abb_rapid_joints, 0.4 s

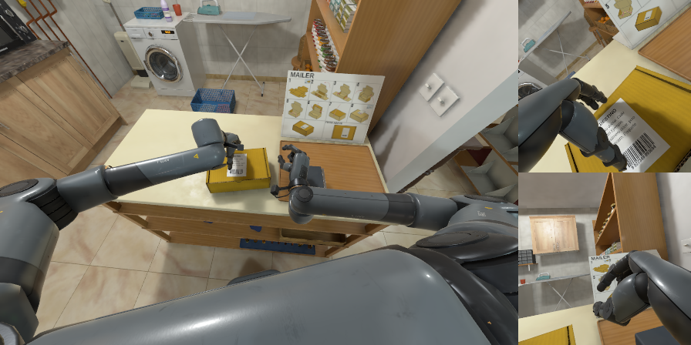R joints 15 64 -56 135 133 81 -39, 509 -189 1004, 88 22 -43, 46 -67 58, 7, tips 17 30 123, 25 63 125, 6 43 75, -13 40 66. L joints 59 42 -75 105 39 -60 63, 579 -8 955, -5 -1 -100, -93 37 5, 89, tips 17 6 124, 28 -99 125, 6 -99 125, -17 -99 121. Torso joints 734. Base. Head -12 55. Camera 121 -15 1478, 56 -12 -82, -21 -98 0
T_ROB_R: MoveAbsJ [14.9,64.4,-56.2,134.8,132.5,81.2,-38.6], vmax, fine, tool0;
T_ROB_R: g_MoveTo 7.1;
T_ROB_R: Set_thumb [17.2,29.7,123.3];
T_ROB_R: Set_index [25.0,63.2,124.8];
T_ROB_R: Set_middle [5.6,43.4,74.6];
T_ROB_R: Set_ring [-13.1,40.1,66.3];
T_ROB_L: MoveAbsJ [59.2,42.5,-74.9,104.8,38.5,-60.4,62.7], vmax, fine, tool0;
T_ROB_L: g_MoveTo 88.8;
T_ROB_L: Set_thumb [16.6,6.2,123.9];
T_ROB_L: Set_index [28.4,-99.2,125.0];
T_ROB_L: Set_middle [5.6,-99.0,125.0];
T_ROB_L: Set_ring [-17.2,-98.8,120.9];
Set_torso [734.0];
Set_base [0.0,0.0,0.0];
Set_head [-12.0,54.9];

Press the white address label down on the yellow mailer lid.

T_ROB_R: g_MoveTo 6.9;
T_ROB_R: Set_thumb [17.7,30.2,123.6];
T_ROB_R: Set_index [24.8,63.2,124.8];
T_ROB_R: Set_middle [5.6,43.5,74.5];
T_ROB_R: Set_ring [-13.2,40.1,66.0];
T_ROB_L: MoveAbsJ [58.9,47.4,-76.4,108.4,39.3,-53.4,55.5], vmax, fine, tool0;
T_ROB_L: g_MoveTo 88.7;
T_ROB_L: Set_thumb [16.8,6.1,124.0];
T_ROB_L: Set_index [28.2,-98.6,124.9];
T_ROB_L: Set_middle [5.6,-99.3,124.9];
T_ROB_L: Set_ring [-16.8,-99.1,120.8];
Set_head [-12.1,54.8];
